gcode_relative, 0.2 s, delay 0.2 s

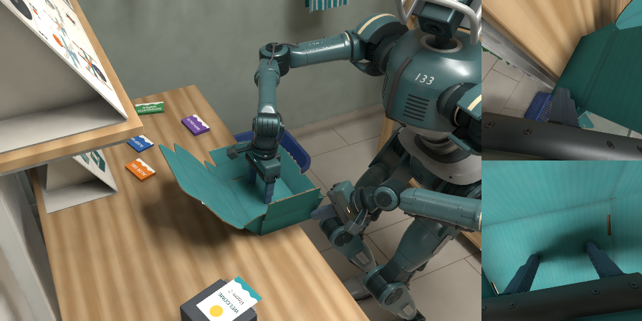R 526 -37 876, 9 0 -100, 2 -100 0, 79. L 451 136 903, 49 -60 -63, 27 -59 76, 0. Base. Camera 996 892 1840, -31 -70 -64, -91 42 -2

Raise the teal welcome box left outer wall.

T1 G91 G1 X0.0 Y0.0 Z0.0 A0.0 B0.0 C0.0 S79.4
T2 G91 G1 X-2.8 Y20.5 Z-12.3 A1.7 B0.8 C-0.9 S1.0
